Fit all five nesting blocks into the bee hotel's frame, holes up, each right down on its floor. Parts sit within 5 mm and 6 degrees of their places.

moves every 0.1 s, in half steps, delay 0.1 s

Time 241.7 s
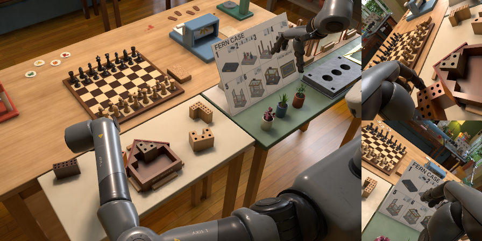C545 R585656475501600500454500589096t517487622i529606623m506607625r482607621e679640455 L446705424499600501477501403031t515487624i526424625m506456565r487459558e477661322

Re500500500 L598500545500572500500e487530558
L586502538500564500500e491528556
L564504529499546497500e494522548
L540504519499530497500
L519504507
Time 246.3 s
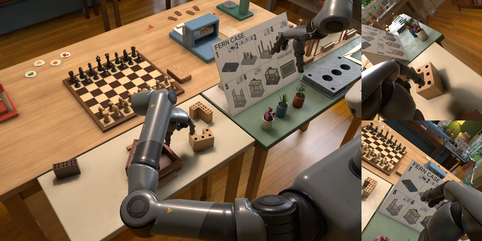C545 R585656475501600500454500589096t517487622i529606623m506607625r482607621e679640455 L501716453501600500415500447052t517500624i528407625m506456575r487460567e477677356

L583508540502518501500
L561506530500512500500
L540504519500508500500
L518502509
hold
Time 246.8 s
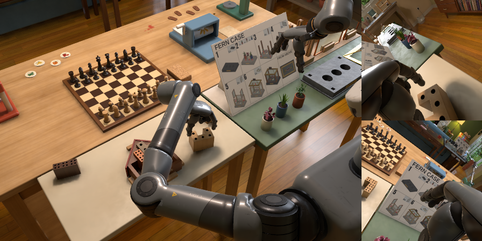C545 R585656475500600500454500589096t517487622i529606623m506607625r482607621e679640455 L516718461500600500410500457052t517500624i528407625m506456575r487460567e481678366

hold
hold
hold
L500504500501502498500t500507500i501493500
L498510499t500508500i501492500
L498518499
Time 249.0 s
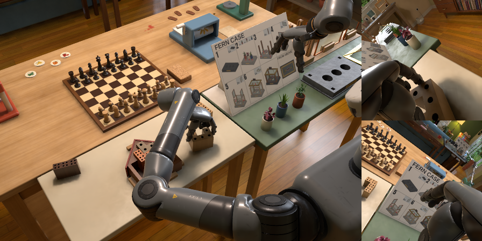C545 R585656475500600500454500589096t517487622i529606623m506607625r482607621e679640455 L515725461501600501410501457053t516503625i527410626m506456572r487460564e482681366

L498460499t501487502m500500497r500500497
L490438493500498500500m500500497
L481424484501494498500t502487502m500500497r500500497e486464482
L459428466501490498500m500500497
L436444449500486496500
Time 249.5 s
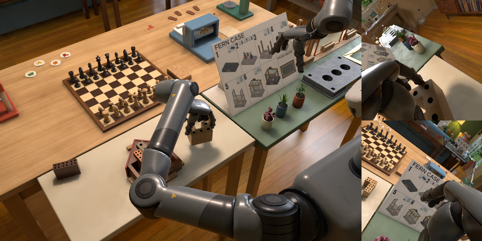C545 R585656475500600500454500589096t517487622i529606623m506607625r482607621e679640455 L513711458501600501411502455052t516502625i527410626m506456568r487460560e479675361

L417470433500480496500i499513500m500500497r500499498
L407488426500478496500
L404498422503478495500e489480399
L405500425503478495500t503488502m500499498r500499499e495470404
L413502431500480496500
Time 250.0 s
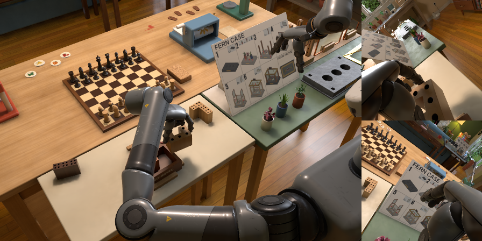C545 R585656475500600500454500589096t517487622i529606623m506607625r482607621e679640455 L490705439505600504421506439052t516502625i527410626m506456564r487459558e475669336

L427502440499482497500
L448504457501486498500
L465506472501492498500
L482504487
hold
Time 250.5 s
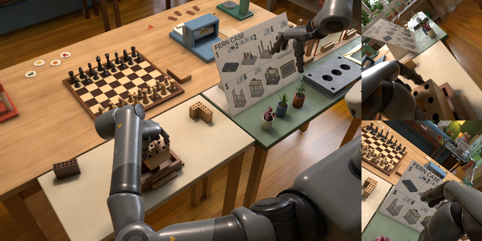C545 R585656475500600500454500589096t517487622i529606623m506607625r482607621e679640455 L474706427506600506430509429053t517502625i527410626m506455563r487458557e476666325

hold
hold
L503500499498500499500
L504504502
L505508504498500499500t500487502r500499499
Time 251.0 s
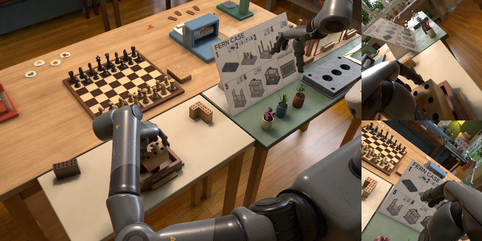C545 R585656475500600500454500589096t517487622i529606623m506607625r482607621e679640455 L475706427507600505430508430053t517502625i527410626m506455563r487458557e476666326

L505510504
L505510503
L504510502
L499512502500502500500
L497516501
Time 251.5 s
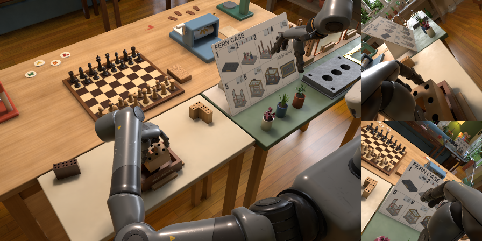C545 R585656475500600500454500589096t517487622i529606623m506607625r482607621e679640455 L475709428507600504429508430053t516502625i527410626m506455563r486457556e476667327

L497520501
L500524500499500502500
L504528502496500507500t503487502
L508530502492500512500
L508532502493500510500
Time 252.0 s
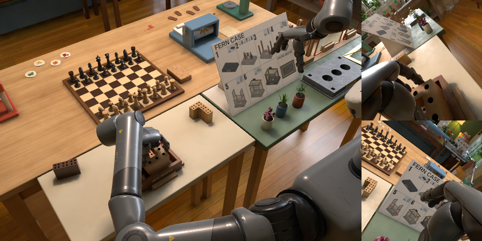C545 R585656475500600500454500589096t517487622i529606623m506607625r482607621e679640455 L475716428504600502429504430053t516502625i527410626m506455563r486457556e476670328

L504530500
L501524498
L501516498
L501508498
hold
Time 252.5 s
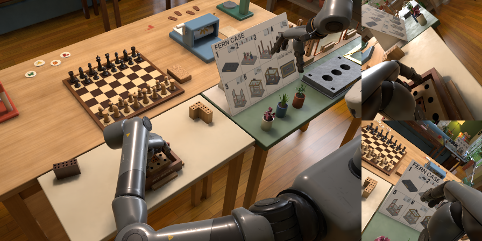C545 R585656475500600500454500589096t517487622i529606623m506607625r482607621e679640455 L476722428501600500429500430053t517502625i527410626m506455563r486457556e476671328

hold
Lt500494501i499507500
Lt501500500i500499500
Lt500501500
Lt500501500i500499500
L500498500t500502500i500498501
Li500497500
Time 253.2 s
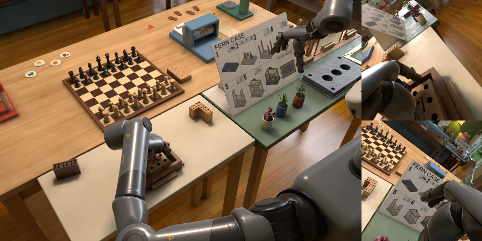C545 R585656475500600500454500589096t517487622i529606623m506607625r482607621e679640455 L476723428501600500429500430057t516505624i528407626m506455563r486457556e476671328

Lt501505498i501491499m500501504r500502504
L500496500t501506498i501491498m500500506r500503506
L500478500m500499507r500503507
L503460504500498500500m500500506r500501506
L513452520500488500500i500498500m500500505r500500504e498478504
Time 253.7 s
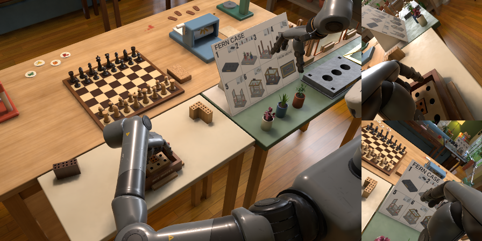C545 R585656475500600500454500589096t517487622i529606623m506607625r482607621e679640455 L476718428501600500429501429068t517510622i529397624m506455571r487460564e476670328

L525460541500472500500m500501504
L544480570499450502500r500500501
L562500597499432502500r500500501
L571508610500424500500
L575508612502422501500
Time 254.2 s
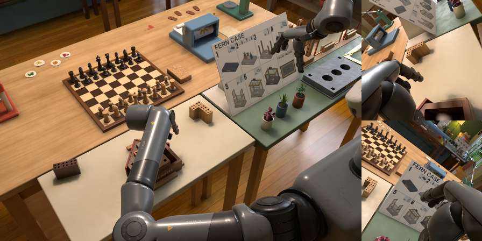C545 R585656475501600500454500589096t517487622i529606623m506607625r482607621e679640455 L486714445501600499463499407068t517511622i529396624m506456574r487460566e475669334

L575508612504422502500
L576508613505422503500
L575508612503420504500
L573508611503422504500
L568508607503426504500
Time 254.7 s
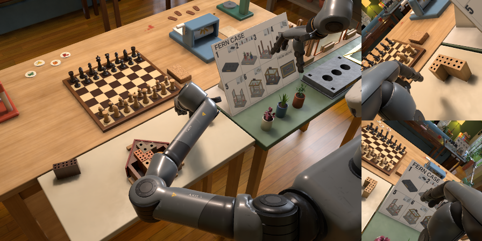C545 R585656475501600500454500589096t517487622i529606623m506607625r482607621e679640455 L507716478501600500541499409068t517511622i529396624m506456574r487460567e484680371

L561508594503434504500
L547506567501450503500e575494592
L531504542501468503500
L513502520501484503500
L504502506
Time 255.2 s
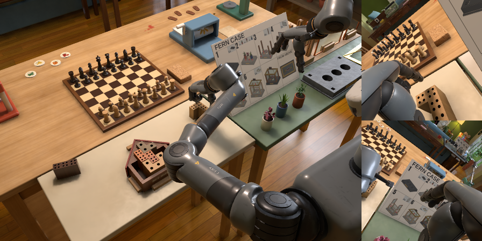C545 R585656475500600500454500589096t517487622i529606623m506607625r482607621e679640455 L518717494500600500573500431068t517511622i529396624m506456574r487460567e499679392

hold
hold
hold
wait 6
L501510498t500497501i500503501
L501520498501500498500
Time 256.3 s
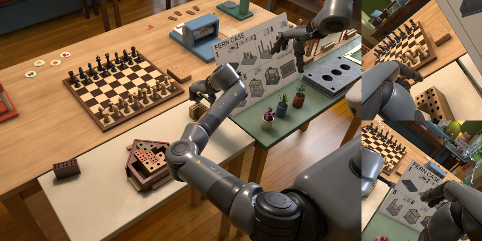C545 R585656475500600500454500589096t517487622i529606623m506607625r482607621e679640455 L518718494500600500573500432068t517510622i529396624m506456574r487460567e500680393

L501528498
L500528500
L500520500t499500500
L500508500
hold
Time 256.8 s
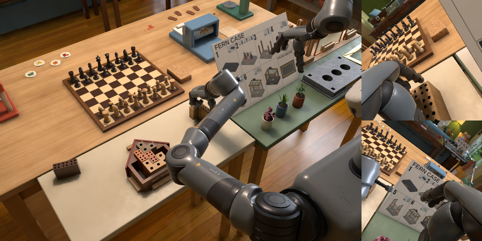C545 R585656475500600500454500589096t517487622i529606623m506607625r482607621e679640455 L518724494501600501573500432064t517508623i529399625m506456574r487460567e501683393

hold
L498502499t500495501i500502500
Lt500490501i499508500
L500502500t500487501i499511500
Lt500490500i499510500
Lt500501500i500500501
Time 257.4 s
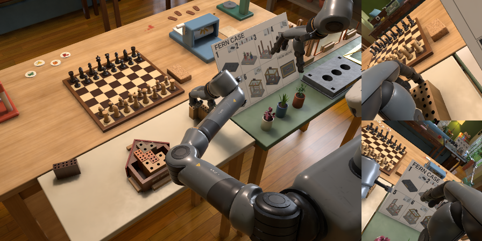C545 R585656475500600500454500589096t517487622i529606623m506607625r482607621e679640455 L518724494501600501573500432051t517499624i528407625m506456574r487460567e501683392

Lt501496501i500506501m500500499r500500498
Lt501489501i499513501m500500497r500500497
L500496500t501485501i499515500
L500480500m500500497r500500497
L499458497t501485500i499514500m500500497r500500497
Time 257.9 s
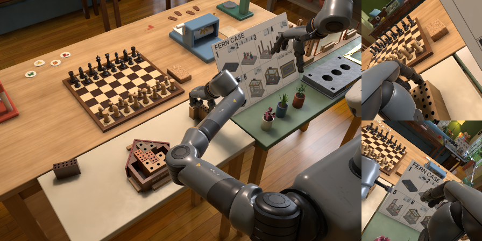C545 R585656475500600500454500589096t517487622i529606623m506607625r482607621e679640455 L518723494501600501573500432050t516499624i528409626m506456571r487460563e501682393

L493438488m500500497
L485426477t502485501m500500497r500500497e477468489
L471430455498500499500e461472470
L455442432t503485501m500500497r500499497e448484448
L444468410496502498500e437496423
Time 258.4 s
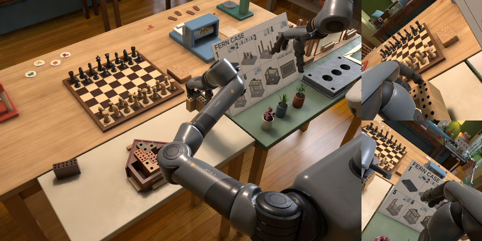C545 R585656475500600500454500589096t517487622i529606623m506607625r482607621e679640455 L512706485501600501573500432050t516499624i528408625m506456567r487460559e492676386

L435488400495504497500e436500407
L433498396495502497500m500499498r500499499
L434500394495502496500
L435502395495502497500
L435502395495502497500m500500499r500499499
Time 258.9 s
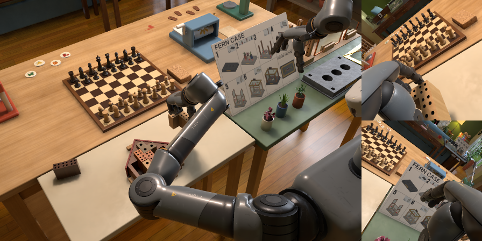C545 R585656475500600500454500589096t517487622i529606623m506607625r482607621e679640455 L497704460503600498571497430051t516499624i528408625m506455564r487458557e480677364

L442502405495502497500e478480389
L450502420495502497500e487472407
L464504442
L476506462
L488504483498500499500
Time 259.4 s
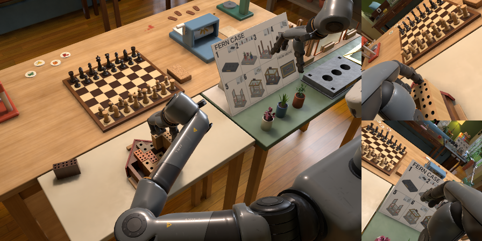C545 R585656475500600500454500589096t517487622i529606623m506607625r482607621e679640455 L484705438504600495570494429050t516499624i528408625m506455563r486457556e475672336

hold
L500500500
hold
hold
L500504500
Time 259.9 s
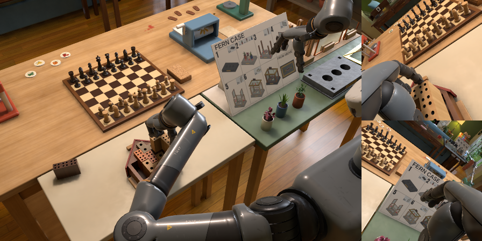C545 R585656475500600500454500589096t517487622i529606623m506607625r482607621e679640455 L483706438504600495570493429050t516499624i528408625m506455563r486457556e475671335

L498508499499498502500
L498510499
L499508502
L499508502
L499508502
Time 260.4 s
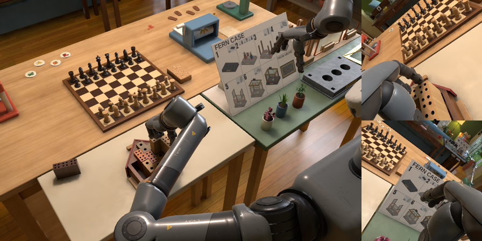C545 R585656475500600500454500589096t517487622i529606623m506607625r482607621e679640455 L483708438504600494571493430050t516499624i528408625m506455563r486457556e475672336

L499514497500502500500
L499518493
L498516495
L496512498
L496512503
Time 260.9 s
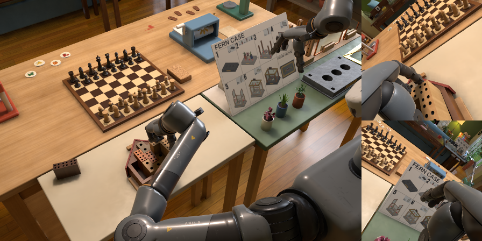C545 R585656475500600500454500589096t517487622i529606623m506607625r482607621e679640455 L482712437504600494570493429050t516499624i528408625m506455563r486457556e475674334

L499514502
L504522497506500505500
L506530492513500511500
L505534494510500507500
L504532497
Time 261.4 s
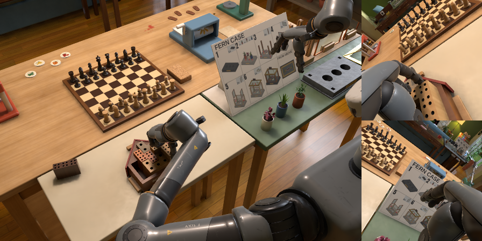C545 R585656475500600500454500589096t517487622i529606623m506607625r482607621e679640455 L483718437499600499570500429051t517499624i528409625m506455563r486457556e476676332

L502526501
L500518500
hold
hold
hold
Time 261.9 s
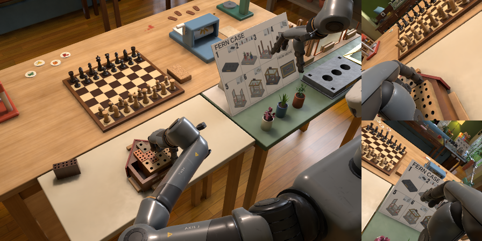C545 R585656475500600500454500589096t517487622i529606623m506607625r482607621e679640455 L483723437499600500570501429051t517499624i528408625m506455563r486457556e476678331

hold
Lt501492501i500507501
Lt500499500i500500501
Lt500501500i500499500
Lt500502500i500499500
Lt500502500i500499500
Lt500503500i500498500
L500498500t500503500i500497500
L500496500
L500480500i500498500m500500502r500501502
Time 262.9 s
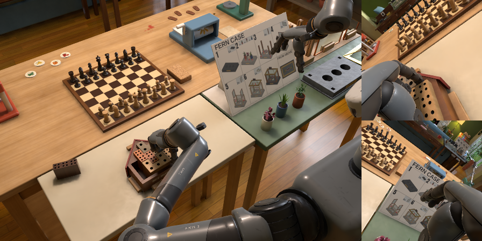C545 R585656475500600500454500589096t517487622i529606623m506607625r482607621e679640455 L483723437499600500570501429058t516504624i528403626m506455563r486457556e476678331

L498462499500498500500t500501500i500498500m500501506r500501505
L481454498500492500500t500502500m500500506r500502506
L461456494500484500500t501502500m500500506r500502506
L427476491500470500500m500500506r500501505e498480499
L399496489500456500500r500500504e498486504
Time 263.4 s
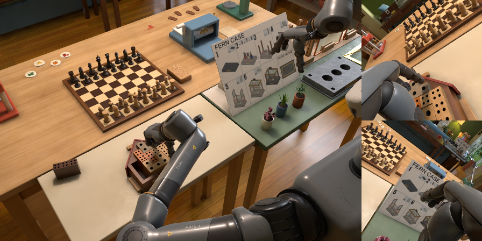C545 R585656475500600500454500589096t517487622i529606623m506607625r482607621e679640455 L477713436499600500576501435062t516507624i528401626m506456571r487460563e476674331

L383508485500450500500
L380508486500450500500m500500501
L378508485500448500500
L381508484500448500500
L381510484499448502500
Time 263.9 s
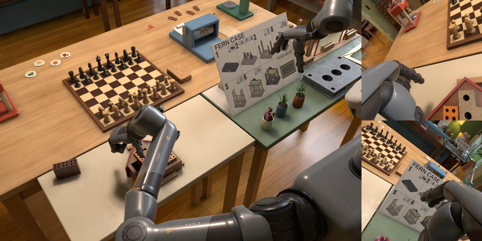C545 R585656475500600500454500589096t517487622i529606623m506607625r482607621e679640455 L448714432500600500596500472062t517507624i528401626m506456574r487460566e475674334

L380508486501448503500
L377508487501448503500
L380508486501450503500e505504572
L391508487499454502500e511494574
L405504489500460504500
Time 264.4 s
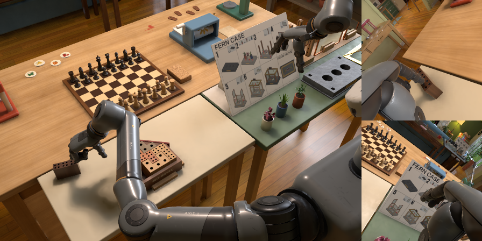C545 R585656475500600500454500589096t517487622i529606623m506607625r482607621e679640455 L416717427501600501598499520062t517507624i528401626m506456575r487460567e476677348

L430502493500470504500
L455502496500480504500
L478500500
L493500501499498502500
hold
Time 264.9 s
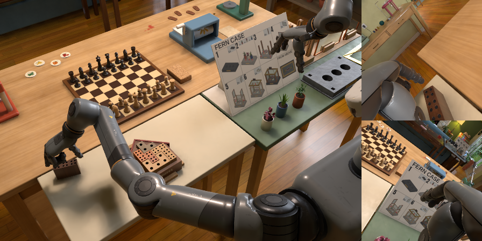C545 R585656475500600500454500589096t517487622i529606623m506607625r482607621e679640455 L399717425500600501590500543062t517507624i528401626m506456575r487460567e480675364

hold
L501510503t500502500i500498500
L501520503
L499526502502500501500
L500526500
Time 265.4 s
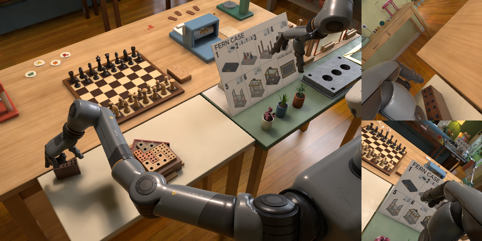C545 R585656475500600500454500589096t517487622i529606623m506607625r482607621e679640455 L399720425500600500590500543064t517508623i528400625m506456575r487460567e480676365

L501520498
L500508500
hold
hold
hold
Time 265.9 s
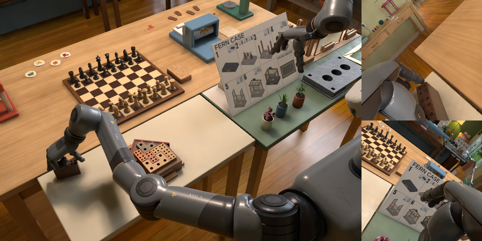C545 R585656475500600500454500589096t517487622i529606623m506607625r482607621e679640455 L399724426499600501590500543063t517509623i528401626m506456575r487460567e480678364

L500502500t500495500i500503499
L500504500t500490500i499508499
Lt500490500i499509499
Li499509499
Lt500504500i500503501
Lt500496502i499507501m500500498r500500498
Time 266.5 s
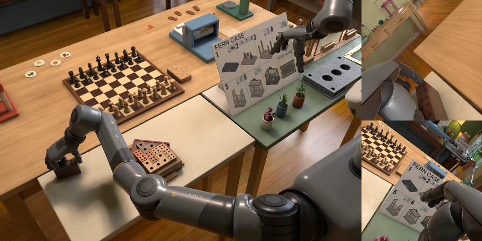C545 R585656475500600500454500589096t517487622i529606623m506607625r482607621e679640455 L399724426499600501590500543052t517501623i528408625m506456575r487460567e480678365

Lt501487503i499512501m500500497r500500497
L500496500t501484502m500500497
L500480500t501484501i499514500m500500497r500500497
L503460499m500500497r500500497
L510440498500504500500m500500497
